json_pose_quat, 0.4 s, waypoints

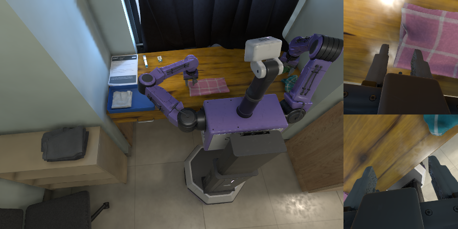R 438 -409 168, -1 0 -100, -58 -82 1, 84. L 486 171 62, -1 0 -100, 1 -100 0, 38. Base. Camera -342 318 1179, 47 0 -88, -8 -100 -4
{"right": {"position": [0.438, -0.409, 0.168], "rotation": [0.002, 0.953, -0.302, -0.003], "gripper": 0.084}, "left": {"position": [0.486, 0.171, 0.062], "rotation": [0.002, -1.000, -0.003, 0.003], "gripper": 0.038}, "base": [0.000, 0.000, 0.000]}

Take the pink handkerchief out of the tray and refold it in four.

{"right": {"rotation": [0.003, 0.953, -0.301, -0.002]}, "left": {"position": [0.485, 0.163, 0.011], "rotation": [-0.011, -1.000, 0.002, 0.000]}}
